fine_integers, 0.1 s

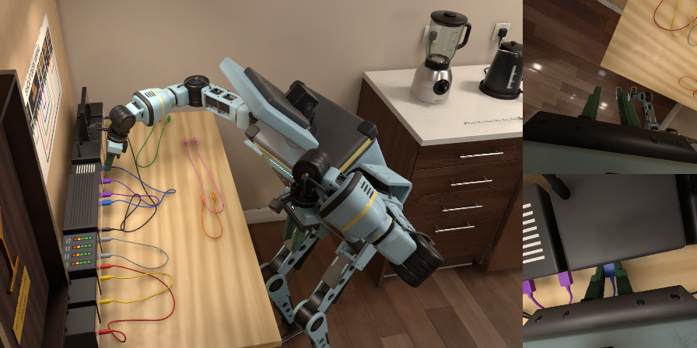R 511 -608 50, 32 -15 -94, -42 -91 0, 19. L 410 287 320, 13 -3 -99, -22 -98 0, 31. Base. Camera 1053 937 1184, -51 -62 -59, -79 61 5
51129,-60837,4954,29458,-6513,5387,1884,40975,28697,32029,30969,-3438,2145,3086,0,0,0

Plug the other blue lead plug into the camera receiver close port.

51130,-60838,5054,29459,-6513,5386,3384,40965,28729,32023,30967,-3438,2149,3086,-2,4,1
